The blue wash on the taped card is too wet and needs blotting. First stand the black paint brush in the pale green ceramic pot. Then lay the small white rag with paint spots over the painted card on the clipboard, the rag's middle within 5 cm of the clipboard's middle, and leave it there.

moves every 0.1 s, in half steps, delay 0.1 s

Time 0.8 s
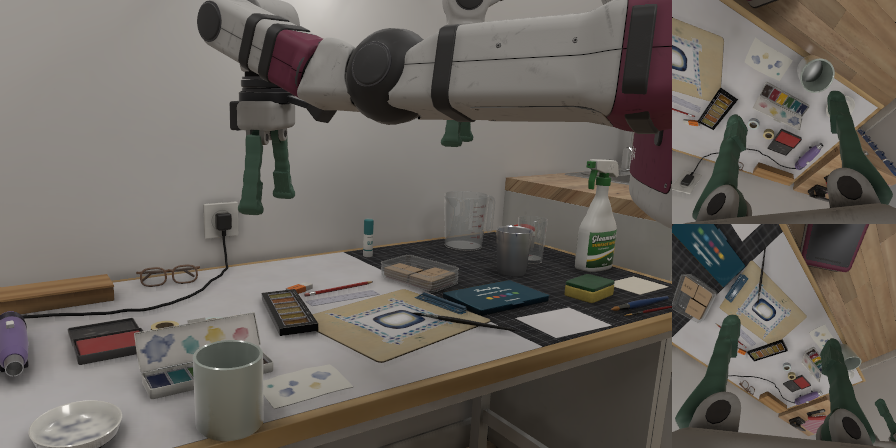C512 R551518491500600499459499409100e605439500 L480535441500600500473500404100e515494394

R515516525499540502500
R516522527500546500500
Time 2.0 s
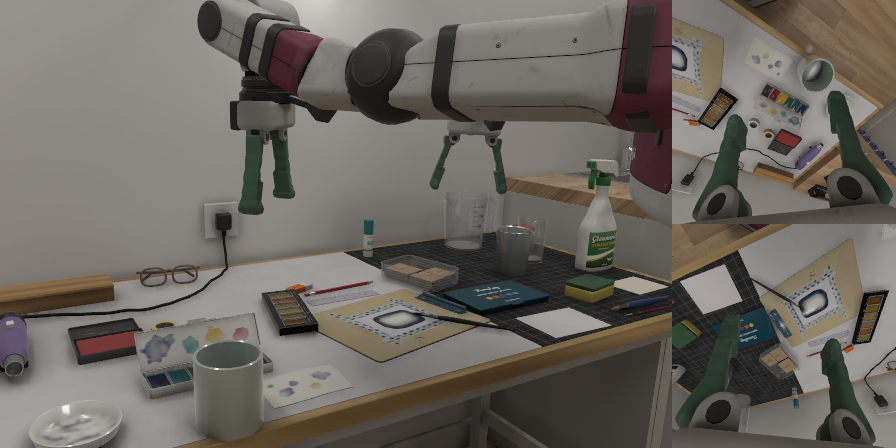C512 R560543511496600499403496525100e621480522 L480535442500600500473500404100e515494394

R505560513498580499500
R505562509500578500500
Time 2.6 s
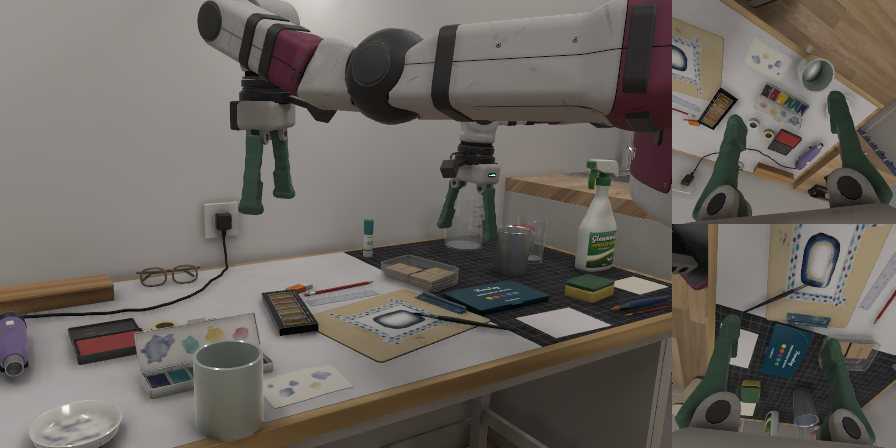C512 R561562514495600500452498588100e623504522 L480535441500600500473500404100e515494394

R498548490498562499500
R497544488498556499500
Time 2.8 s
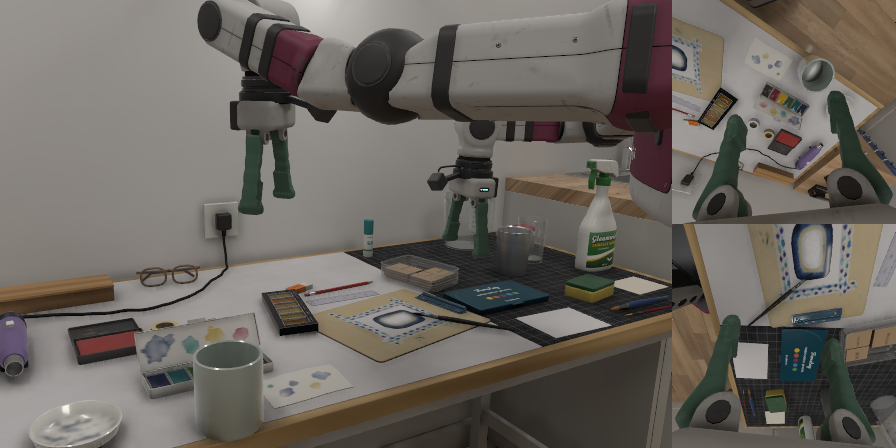C512 R561568513496600500477499597100e622512521 L480535442500600500473500404100e515494394

R497538488500550500500
R497532488500544500500
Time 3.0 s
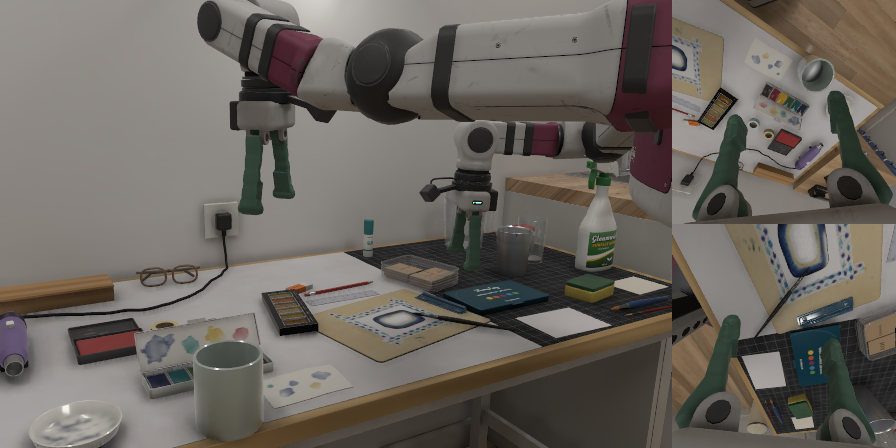C512 R561574512496600500499500600100e622518519 L480535442500600500473500404100e515494394

R497528488498538499500
R498522490499530497500
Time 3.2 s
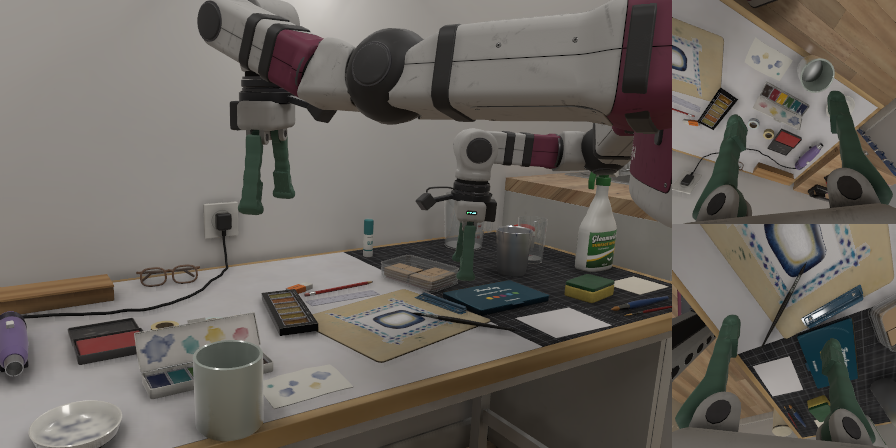C512 R560577511496600501517500599100e621523517 L480535441500600500473500404100e515494394

R497516492501522498500
R498510495500514500500
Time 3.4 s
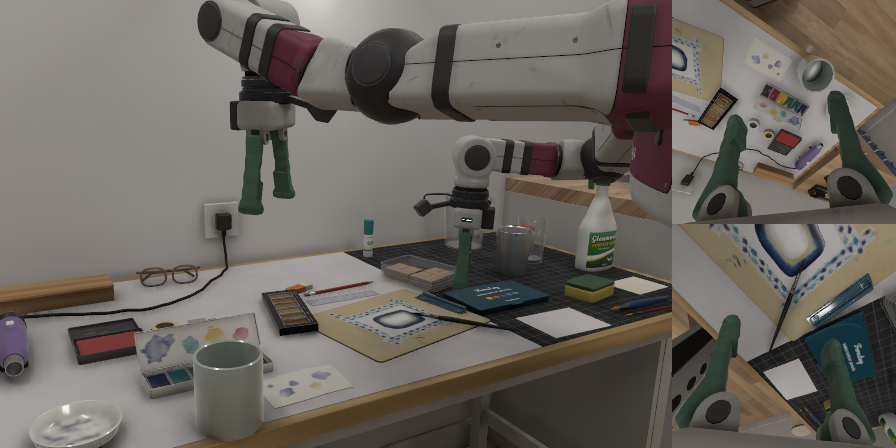C512 R560580510498600501529500596100e621526515 L480535441500600500473500404100e515494394

hold
R501500498
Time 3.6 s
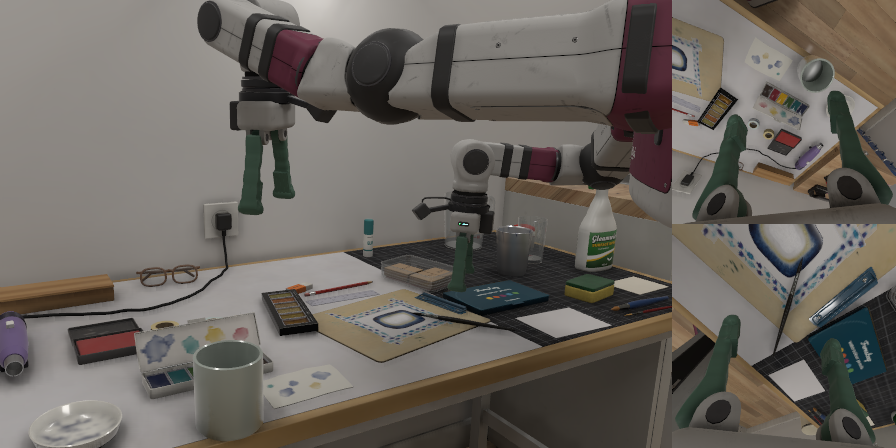C512 R560581509498600501534500594100e620528515 L480535442500600500473500404100e515494394

hold
hold
R500504500500500500495
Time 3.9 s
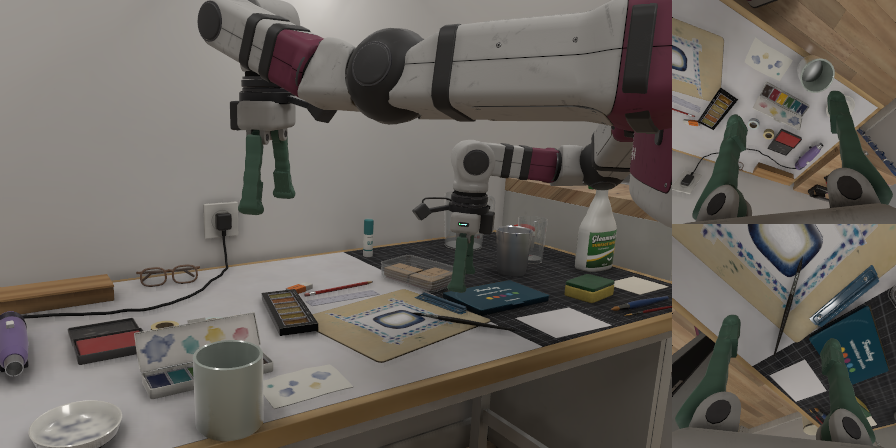C512 R560581509498600501535500594100e620528515 L480535442500600500473500404100e515494394

R500508500500500500479
R500516500
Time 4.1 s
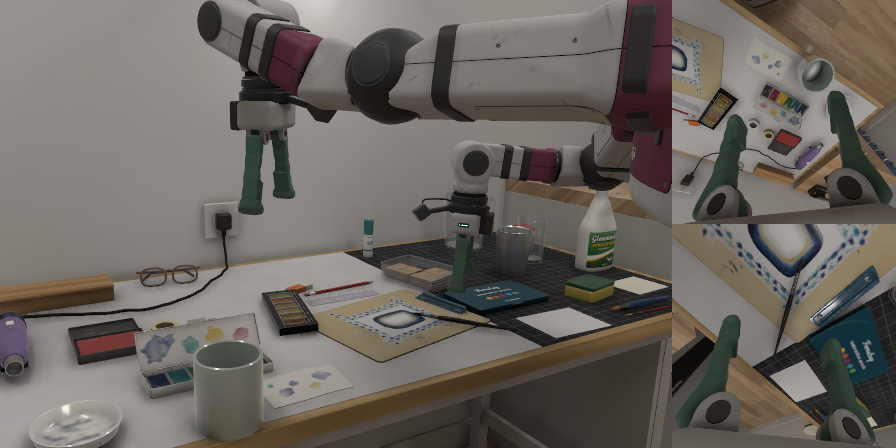C512 R560582509498600501535500594100e620528514 L480535441500600500473500404100e515494394

R500524500500500500460
R500532500500500500462
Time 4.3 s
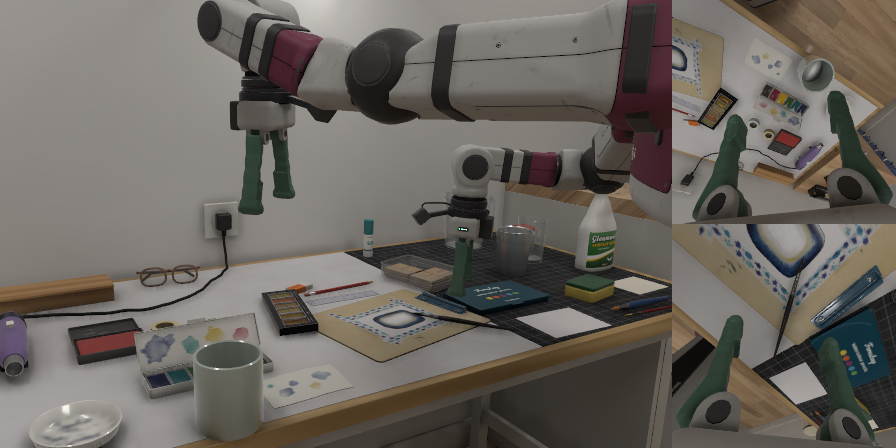C512 R560585509498600501535500594086e620531513 L480535442500600500473500404100e515494394

R500536500500500500460
R501532498500500500463
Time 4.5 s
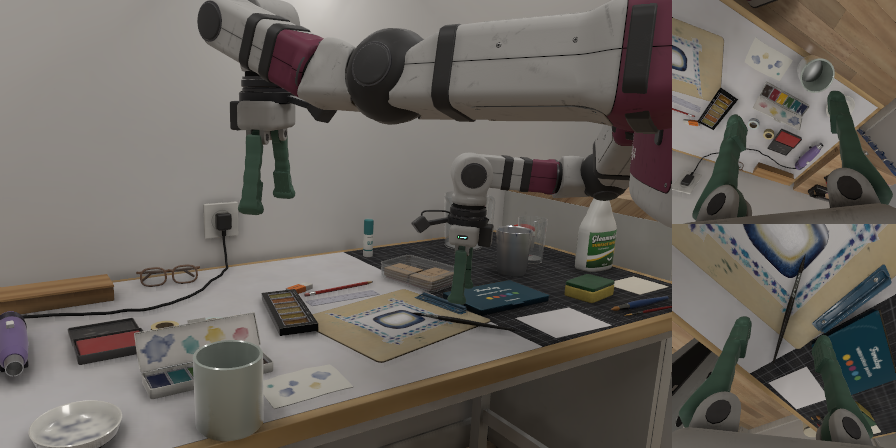C512 R560588509498600501535500594073e620532512 L480535442500600500473500404100e515494394

R501526498500500500467
R500518500
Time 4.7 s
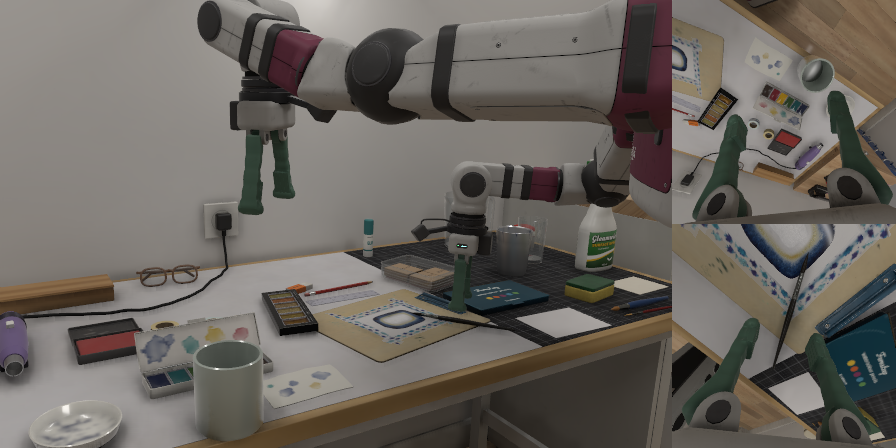C512 R560592509498600501535500594055e621535510 L480535442500600500473500404100e515494394

R500510500
R500504500
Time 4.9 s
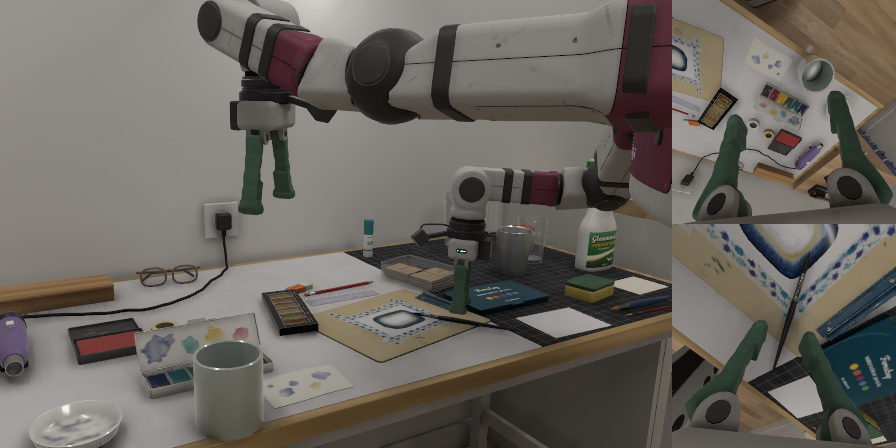C512 R560593509498600500535500594037e621536509 L480535441500600500473500404100e515494394

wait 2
R500500500500500500487
R499504502
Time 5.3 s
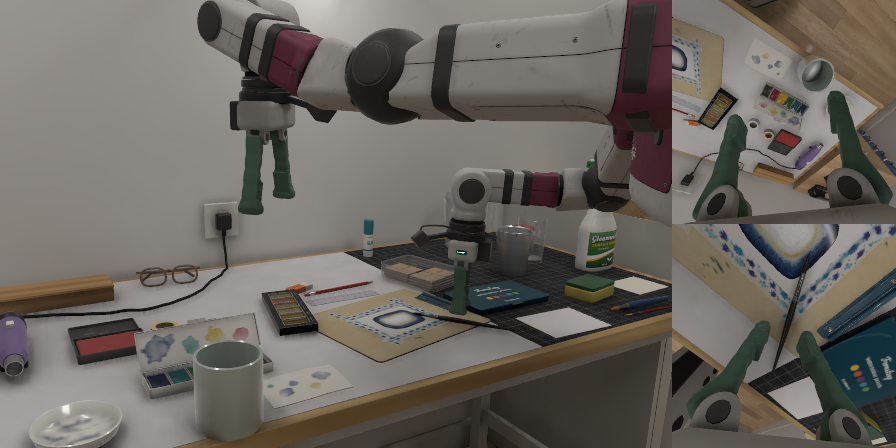C512 R560594509498600501535500594036e621537509 L480535441500600500473500404100e515494394

R499508502
R501510503501500503500
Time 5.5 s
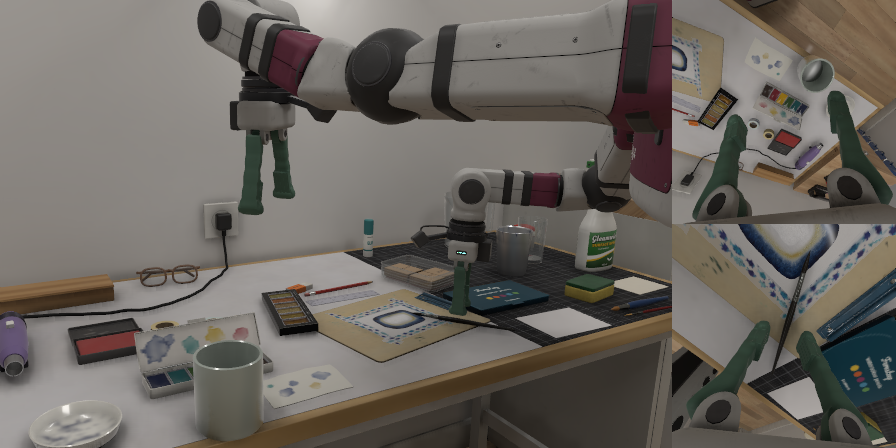C512 R560594509498600501535500594035e620537508 L480535441500600500473500404100e515494394

R501512503
R501510503
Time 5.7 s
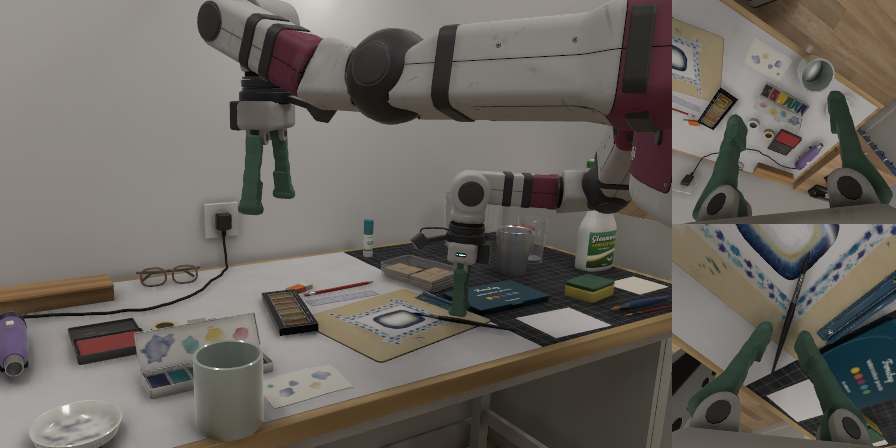C512 R560595509497600501535500594026e621537508 L480535441500600500473500404100e515494394

R500510500
R500510500
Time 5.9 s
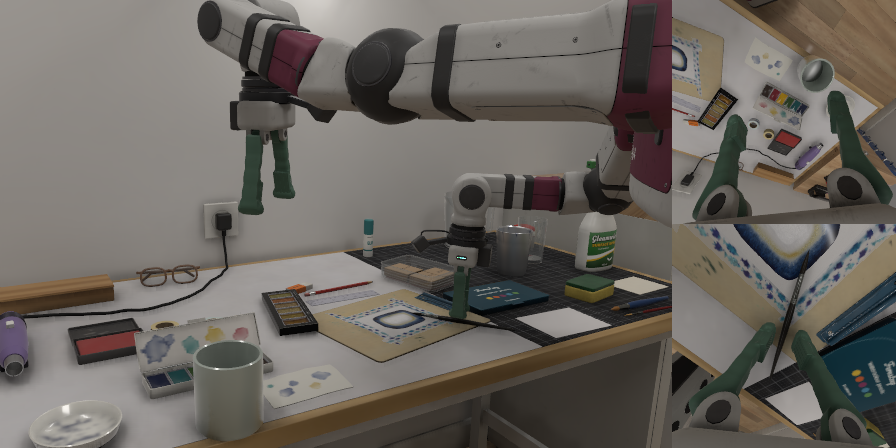C512 R560597510497600501535500594023e621538507 L480535441500600500473500404100e515494394

R500512500
R500512500
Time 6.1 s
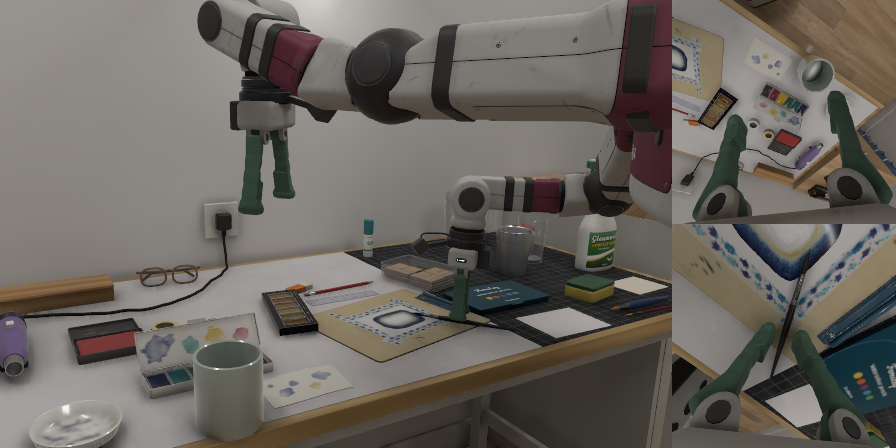C512 R560598510497600501535500594023e621538507 L480535441500600500473500404100e515494394

R500510500
R501510498
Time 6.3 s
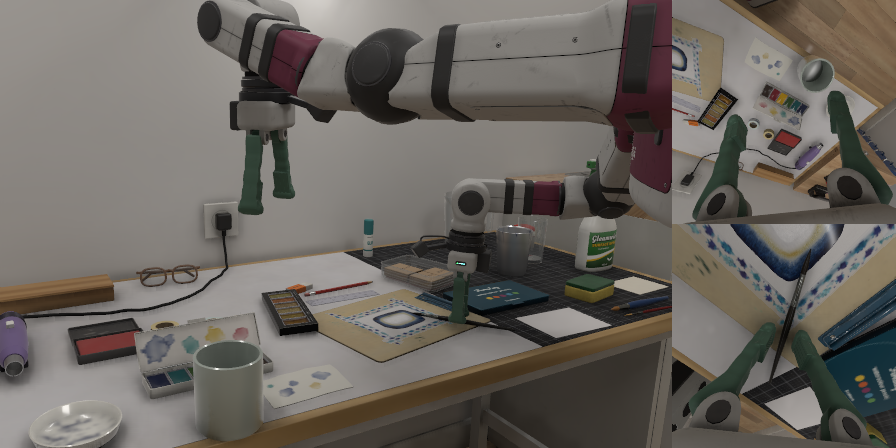C512 R560599510497600501535500594023e621539506 L480535441500600500473500404100e515494394

R501510498
R500510500
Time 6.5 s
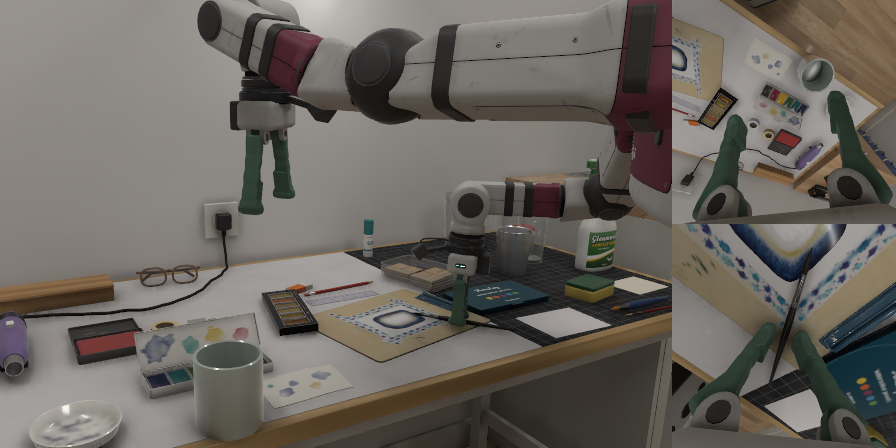C512 R560600510497600501535500594023e621540506 L480535442500600500473500404100e515494394

R500514500
R500500500
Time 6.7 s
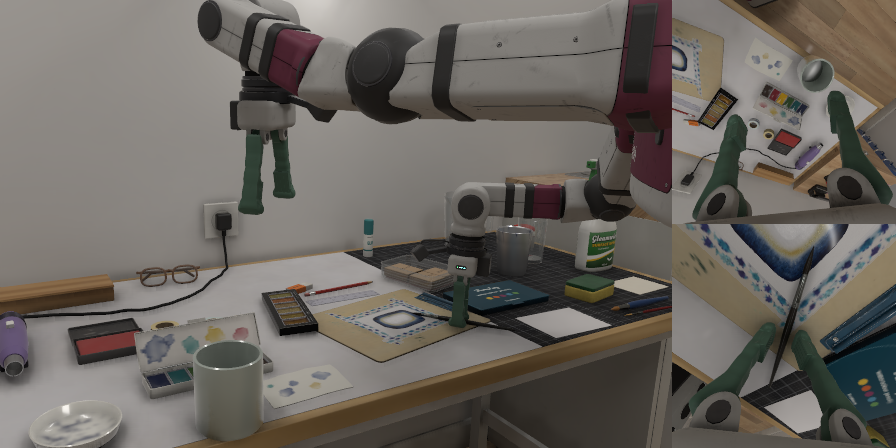C512 R560601509497600501535500594023e621540505 L480534441500600500473500404100e515494394

hold
hold
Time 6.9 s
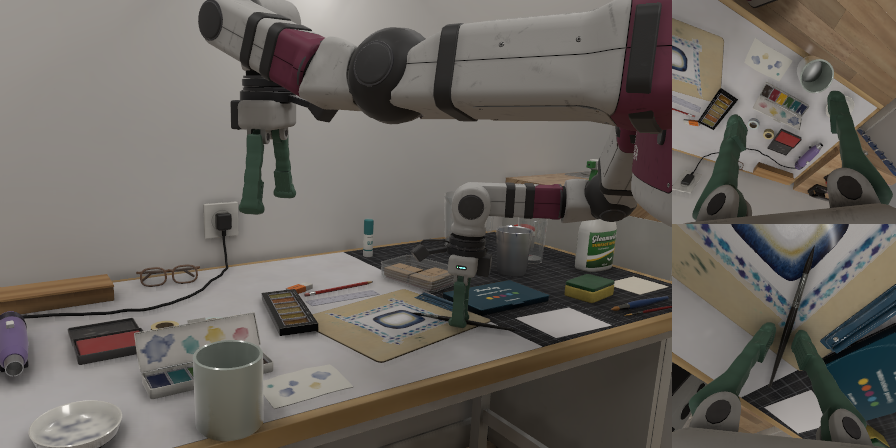C512 R560601509497600501535500594023e621540506 L481534441500600500473500404100e515494394

hold
hold
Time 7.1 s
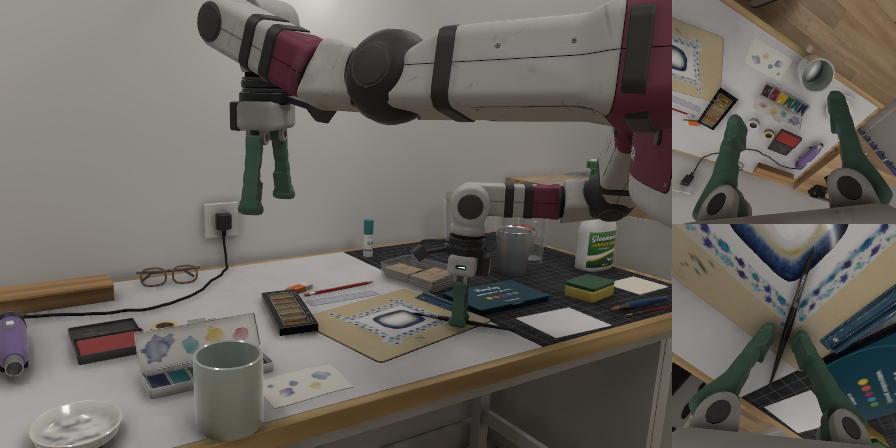C512 R560601510497600501535500594023e621540506 L480535442501600500473500404100e515494394

hold
R499508502
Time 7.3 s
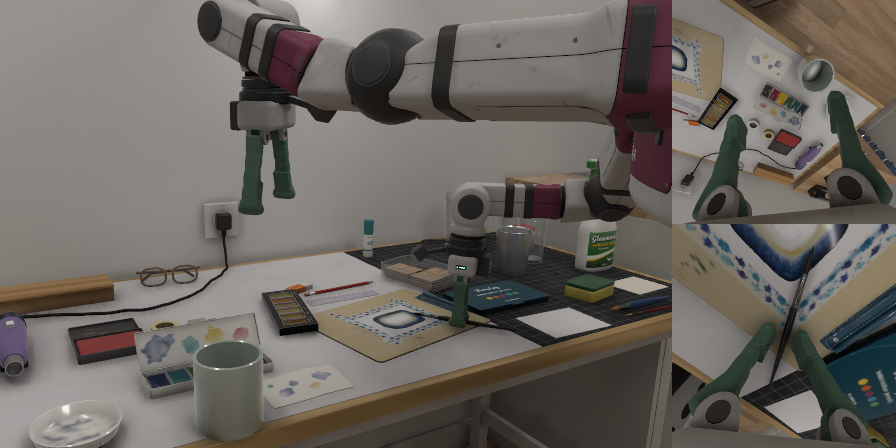C512 R560601509497600501535500594023e621540506 L480535441500600500473500404100e515494394

R499512502500498500477
R499514502
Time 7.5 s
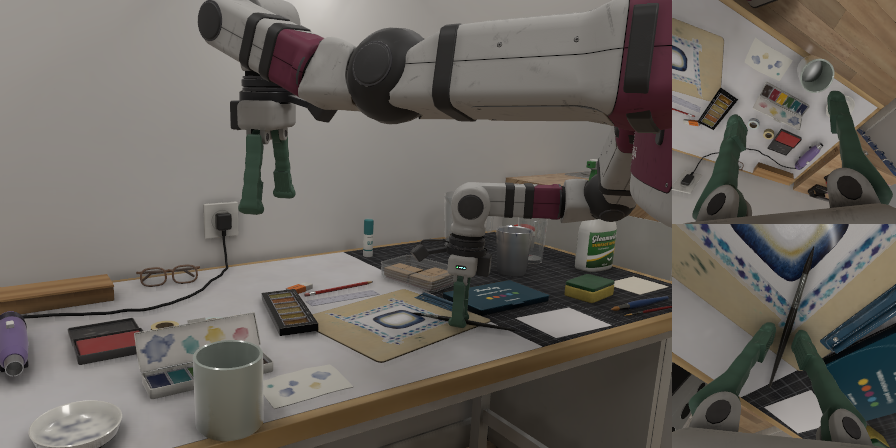C512 R560601509497600501534500594023e621540505 L481534441500600500473501404100e515494394

hold
hold
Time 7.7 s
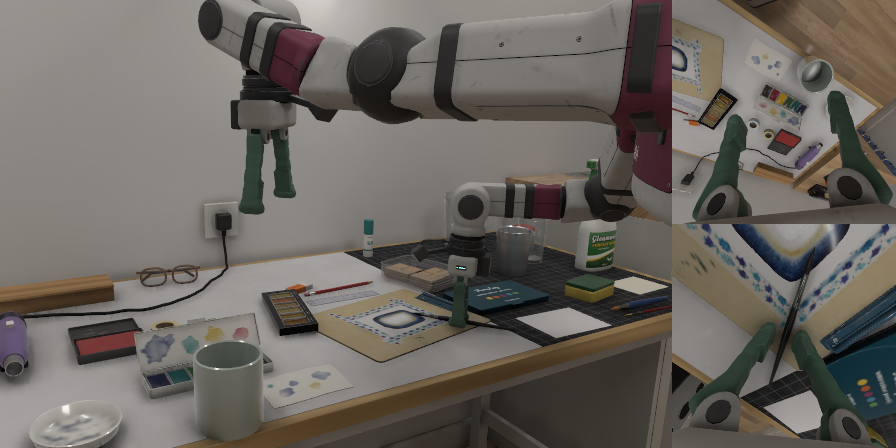C512 R560601509497600501534500594019e620540505 L481534441500600501473501404100e515494394

hold
hold
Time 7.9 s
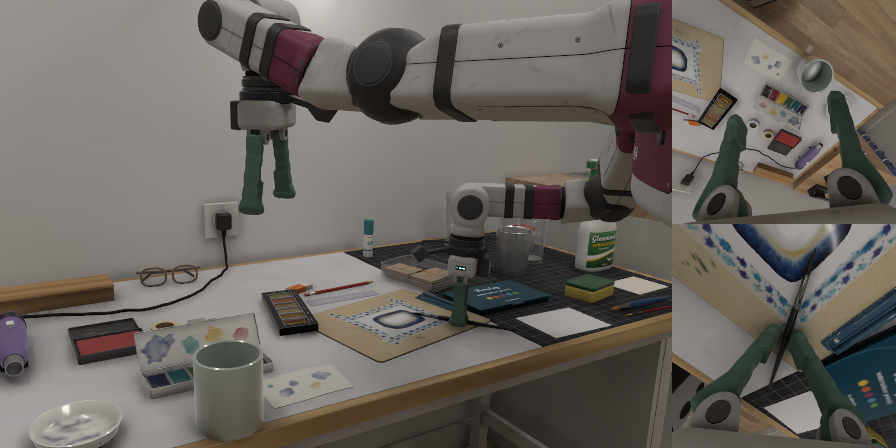C512 R560601509497600501534500594009e620541505 L481534441500600500473501404100e515494394

hold
hold
